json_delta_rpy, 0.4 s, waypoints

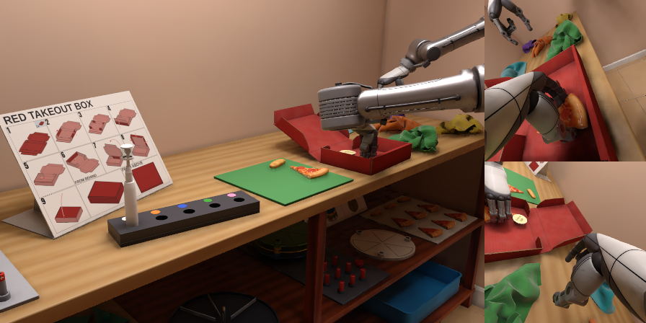R 584 -406 1033, 0 0 -100, 84 54 0, 46, tips 12 8 133, 16 94 135, 7 47 80, -11 43 71. L 537 -92 902, -1 -2 -100, -8 100 -2, 56, tips 13 -13 134, 25 -88 136, 7 -83 135, -11 -80 132. Base. Camera 23 1378 1360, 54 -79 -30, -82 -57 0

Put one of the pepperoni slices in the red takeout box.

{"right": {"position": {"x": -0.6, "y": -0.1, "z": 0.3}, "rotation": {"roll": 0.0, "pitch": -0.1, "yaw": 0.0}, "thumb": {"thumb_x": 0.1, "thumb_y": 0.2, "thumb_z": 0.0}, "middle": {"middle_x": 0.0, "middle_y": -0.3, "middle_z": -0.1}, "ring": {"ring_x": 0.0, "ring_y": 0.0, "ring_z": 0.1}}, "left": {"position": {"x": 0.2, "y": 0.2, "z": -3.3}, "rotation": {"roll": 0.0, "pitch": -0.3, "yaw": 0.0}, "grip": 0.57, "thumb": {"thumb_x": 0.0, "thumb_y": 0.5, "thumb_z": 0.5}, "index": {"index_x": 0.2, "index_y": -2.1, "index_z": 0.0}, "middle": {"middle_x": -0.3, "middle_y": -1.6, "middle_z": 0.2}, "ring": {"ring_x": 0.0, "ring_y": -1.6, "ring_z": 0.0}}}
